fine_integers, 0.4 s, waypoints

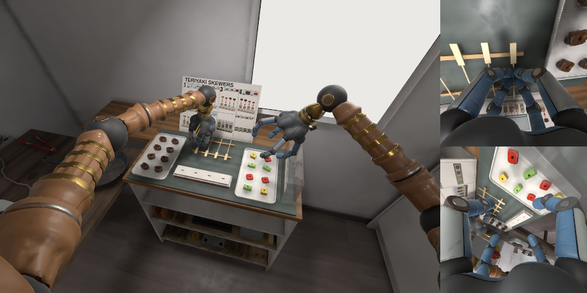R 719 -111 191, 9 54 -84, -95 29 9, 112, tips 0 -66 179, 66 0 179, 0 66 178, -66 0 178. L 853 204 41, 2 17 -99, -61 78 12, 8, tips 0 14 179, 14 0 179, 1 -13 179, -14 1 179. Base. Head 7 45. Camera 120 9 758, 70 9 -71, 12 -99 0
71893,-11084,19103,-15696,21721,5594,11179,0,-6555,17860,6579,2,17871,-1,6585,17836,-6584,2,17837,85347,20351,4070,-9831,28971,2353,774,0,1429,17893,1358,-50,17891,60,-1306,17882,-1421,72,17863,0,0,0,1214,7788

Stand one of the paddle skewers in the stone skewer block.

71823,-11130,19100,-15777,21616,5552,11145,0,-6523,17857,6641,3,17920,-1,6640,17920,-6639,3,17920,85284,20350,5992,-9841,28976,2366,424,0,1218,17861,1117,-13,17760,23,-1087,17753,-1196,-52,17729,32,3,3,1218,7793
